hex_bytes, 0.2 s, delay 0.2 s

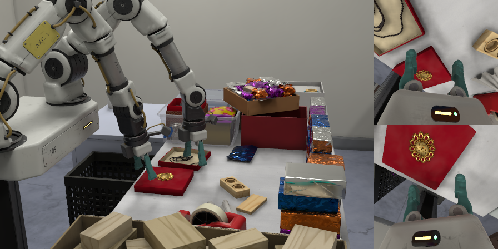R -130 541 1237, 17 98 11, 52 0 -85, 72. L 11 540 1322, 1 100 0, 52 0 -86, 72. Camera 605, -1 31 95, 100 2 0

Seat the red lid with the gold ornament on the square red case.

7F97FD7FD8008008000007F97FB800800800800000
